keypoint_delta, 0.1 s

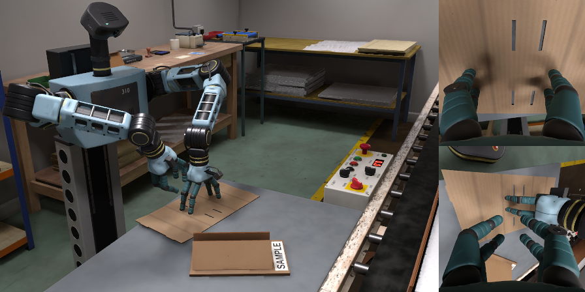R -142 576 1209, 31 87 37, 57 -49 67, 27, tips 19 -22 131, 19 22 131, -19 21 131, -19 -21 131. L -74 693 1310, 0 100 0, -65 0 -76, 112, tips 19 66 131, 19 -66 131, -19 -66 131, -19 66 131. Base. Camera 708, -1 36 93, 100 2 0

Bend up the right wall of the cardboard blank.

R479518475513493515506492507t500500500i500501500m500501500r500500500 L499508499503501504497501497t500500500i500504501m500506503r500498501 B500500500
